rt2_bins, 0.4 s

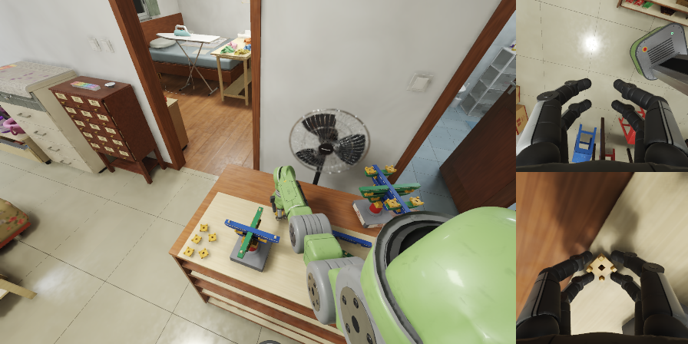R 573 -367 845, 0 1 -100, -98 19 0, 26, tips 18 -21 147, 18 21 147, -18 21 147, -18 -20 147. L 328 498 1045, 0 0 -100, -55 -84 0, 31, tips 18 24 146, 18 -23 146, -18 -24 147, -18 24 146. Base. Head -25 45. Camera 108 -35 1678, 64 -30 -70, -42 -91 0

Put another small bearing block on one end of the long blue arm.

0 128 128 128 128 128 128 223 128 132 128 128 124 128 128 124 128 128 132 128 128 128 128 128 128 128 191 128 128 128 128 128 128 128 128 128 128 128 128 128 128 128 128 128
